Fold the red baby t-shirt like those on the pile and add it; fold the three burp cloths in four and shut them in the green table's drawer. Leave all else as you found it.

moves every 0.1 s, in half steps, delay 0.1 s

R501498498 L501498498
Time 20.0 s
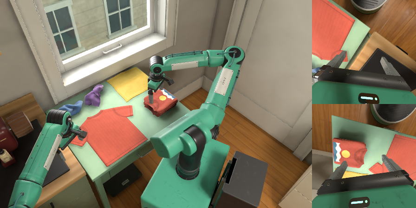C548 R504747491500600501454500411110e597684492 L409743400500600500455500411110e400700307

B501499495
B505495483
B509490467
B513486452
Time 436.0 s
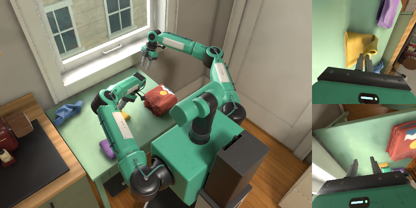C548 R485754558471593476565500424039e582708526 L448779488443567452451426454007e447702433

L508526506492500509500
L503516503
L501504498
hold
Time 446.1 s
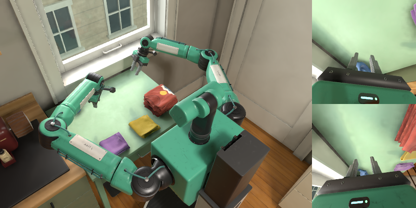C548 R467756549459588476563508422039e576712526 L417762488485597519483516403037e405695387

R436508465500502516500e468516494 L428492524514476502500
R431508461500502516500e461522494 L428492521516476503500
R425510458500502516500e455522491 L431494520516478503500
R421508457500502518500e451518490 L432492519514478502497
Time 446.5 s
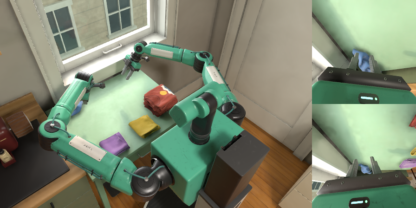C548 R452758541450584477560514422039e569715525 L401761493480595525500525403034e404697387

R418512455500502518500 L432494519514476502500
R422508459502502517500 L439494517514478502500
R452504473501502511500 L463494510510486501500
hold
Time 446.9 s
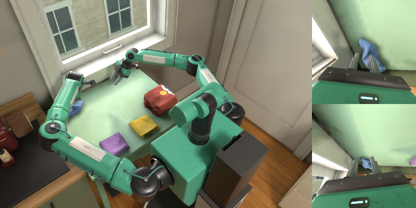C548 R435761532440577478557522421039e560719522 L387760497475592530516535408031e404699387

hold
R504498498 L504498498
hold
hold
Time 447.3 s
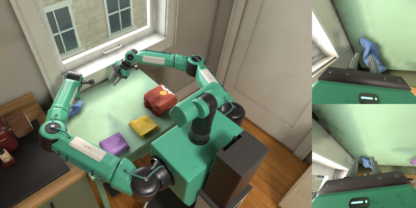C548 R434761532439576478557523421039e559719522 L386760498474592531516536408031e404700387

hold
L504498498
hold
hold
hold
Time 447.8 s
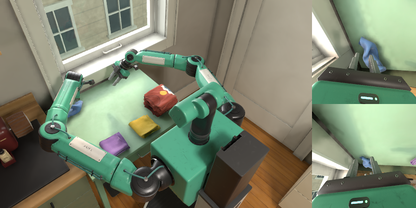C548 R434761532439576478557522421039e559719522 L386760498474592531516536408031e404700387

L498502506499508504500
L494506513496516507500
L492508516494520508500
L492506516495520506500
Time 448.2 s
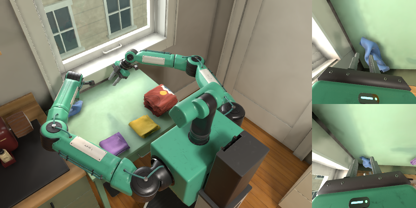C548 R434761532439576478557522421039e559719522 L385761500474591531508534406031e405700389

L491504514495518506500e511506525
L493506512495518506497e511506525
L494506513495518506500
L493508512495520506500
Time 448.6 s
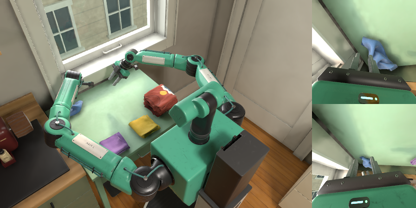C548 R434761532439576478557522421039e559719522 L383763503474592531493530405028e406701393

L493508512495520506500
L493508512495518506500
L493506512495516506500
L494508513495518506500
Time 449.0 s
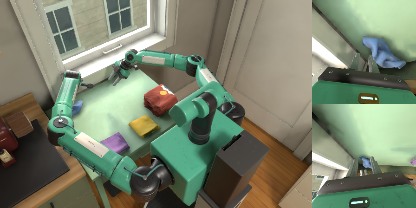C548 R434761532439576478557522421039e559719522 L381765506474592530478525406028e408703396

L493514515494524508500
L489518517492530509500
L489522517491532511500
L490520515491530511500
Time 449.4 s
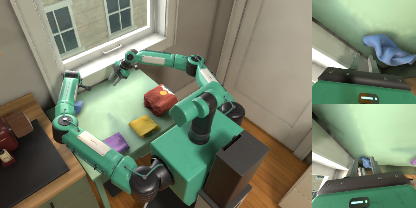C548 R434761532439576478557522421039e559719522 L379769510475592530459518411028e411707401

L493518512494526508500
L494514508495522506497
L496512505495518506500
L498512506495518506500
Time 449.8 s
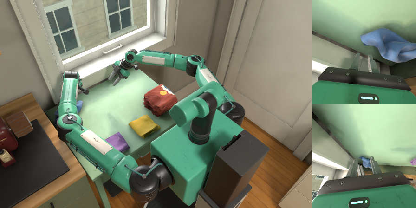C548 R434761532439576478557522421039e559719522 L377773513475592529442510419025e413710405

L494518508494524508500
L492526509492530509500
L496530507494526508500
L497530503495518506500
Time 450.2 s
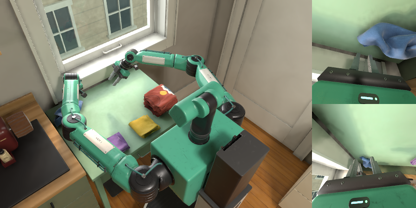C548 R434761532439576478557522421039e559719522 L375778515476593529427503431025e416714409

L500526500
L501524498
L501522496500500500500
L502518494
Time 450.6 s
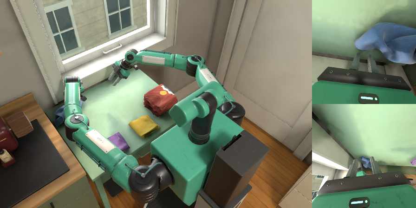C548 R434761532439576478557522421039e559719522 L375784515476593529424500435025e418718411

L504514493
L505512491
L509510489
L512506486
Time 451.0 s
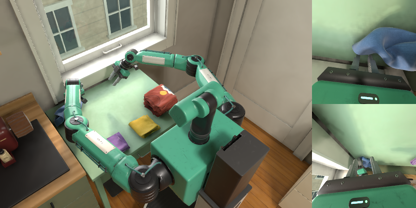C548 R434761532439576478557522421039e559719522 L376788514476593529424500435025e417720411

L508502491
hold
hold
L504502495500500500497
L505504494500500500509
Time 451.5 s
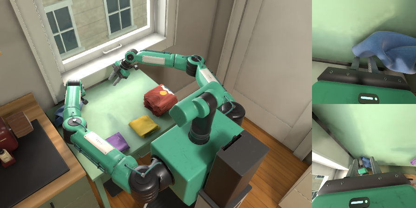C548 R435761532439576478557522421039e559719522 L377789513476593529424500435025e416719409

L508506494
L508508494
hold
L508508494
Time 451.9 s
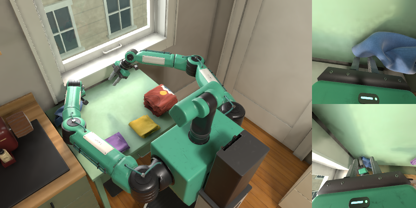C548 R434761532439576478557522421039e559719522 L377789513475592530424500436024e415719408

hold
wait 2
L508508494498500496496
hold
hold
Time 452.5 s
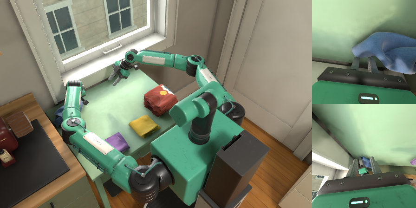C548 R434761532439576478557522421039e559719522 L377789513475592530424500436023e415719408

L508508496497500497497
L508508496497500497494
hold
L508508496500500497495
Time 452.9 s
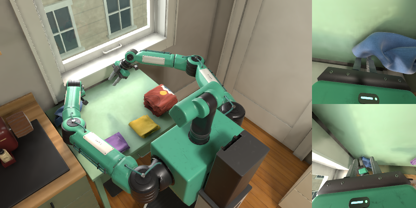C548 R434761532439576478557522421039e559719522 L377789513475592529423500436015e415719408

hold
L508508496500500497495
R501498498 L510508498498500499495
L510508501
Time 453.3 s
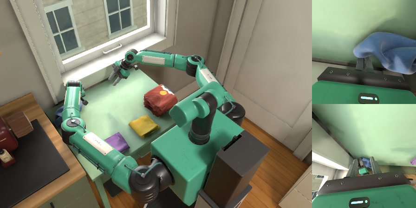C548 R434761532439576478557523421039e559719522 L377789512475592529424500435005e415719407

hold
hold
hold
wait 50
L510494501
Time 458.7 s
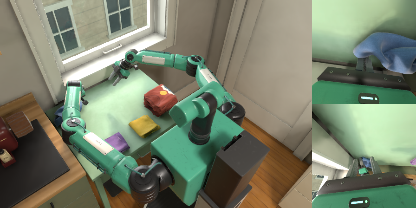C548 R434761532439576478557522421039e559719522 L377789512475592529424499435004e415719408

L510480501
L506460499
L503448497
L505442494500500497500
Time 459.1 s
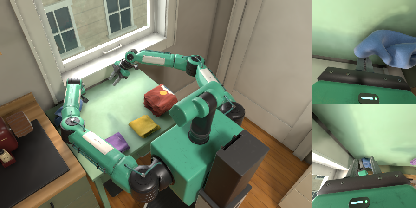C548 R435761532439576478557522421039e559719522 L378783513475593529424500436005e415717407

L510436491500498497500
L519426487
R501498498500500500503 L526418485498496499500
R503498497 L533410483498494496500
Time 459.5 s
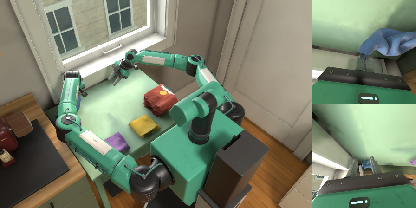C548 R434761532439576478557522421039e559719522 L380769511476593528424501435005e413709404

R504498495499500502500 L535410480498494496500e500448487
R504496495 L535412480498496496500
R507494495 L534414479498496496500
R508494494497498500500 L535414477499494494500
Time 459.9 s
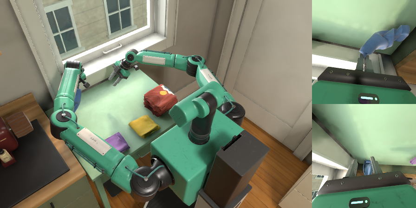C548 R435761532439576478557522421042e559719522 L387750507478594526427502431005e412697400

R508494491496498499503 L533416476499494494500
R509494489497498500500 L535418477499494494500
R512492489496498502500 L536416475498494493500
R513492487494498501500 L537418474498494493500
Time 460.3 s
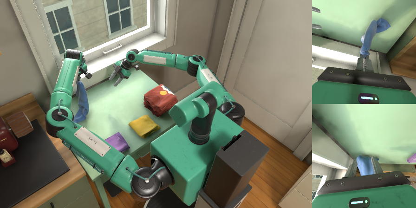C548 R437760530439575475558520421045e561720523 L395732503480595525431505428005e411688396

R513490487494498501500 L539422472498494493500
R513490485493498502500 L537432471499494492500
R516490484493498502500 L536440473499494492500
R517490483492498501500 L536446473498494493500
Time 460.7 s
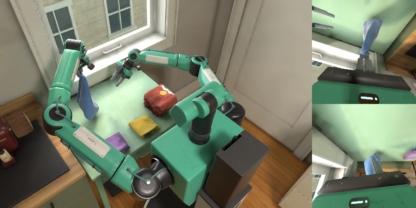C548 R439758527439573470559517421045e564720523 L402716497484596524434508425005e412680392

R518488481492498501503 L536452473498494493500e508472491
R519490480492498501500 L537458471498494493500
R521488478492496501500 L536458470498494493500
R521488478492496501500 L534462471498494493500
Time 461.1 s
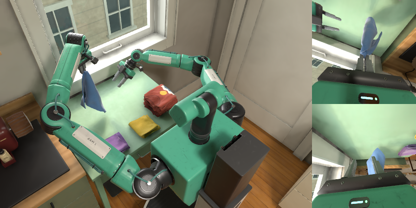C548 R443756524439571465560512421048e568721524 L410706492488597522438510422005e413674388

R521486478490496502500e516502503 L532468474498494493500
R524486478490496502500 L529476477499496494500
R523484475490496502500 L524484484498498496500
R523484475489496501500 L517494486
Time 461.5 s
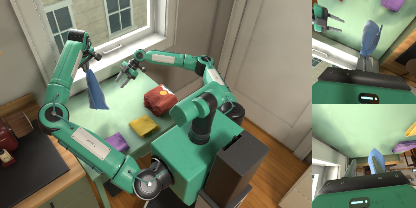C548 R448754519439567458562508422048e572722525 L417700487492597521442512420005e414671385

R526484475489496501503 L515500489
R527484473489496501500 L511504491
R525484474489496501500 L509508492
R515490482 L509514492
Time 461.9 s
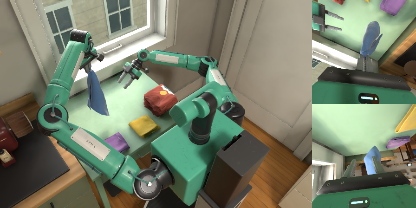C548 R453750514439563451564502423051e577724526 L419701485492598520442512419005e413670384

R505496494497498500500 L508518494
L507526495
L504528495
L503518497
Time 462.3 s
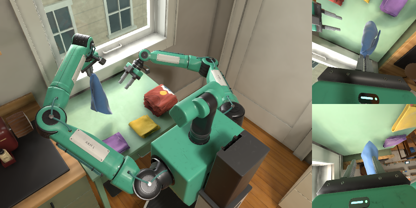C548 R454750513440562449565500424051e579724526 L421706484492598520442512419005e412672383

hold
hold
hold
hold
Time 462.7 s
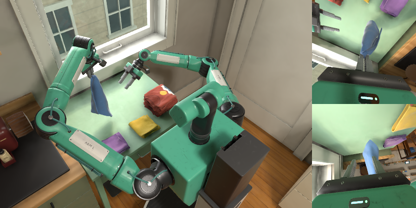C548 R454750513440562449565500424051e579724526 L421707484492598520442512419005e411673383

hold
hold
L500496497
hold
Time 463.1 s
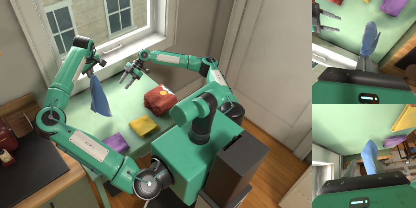C548 R454750513440562449565500424051e579724526 L421707484492598520442512419005e411673383

hold
hold
hold
hold
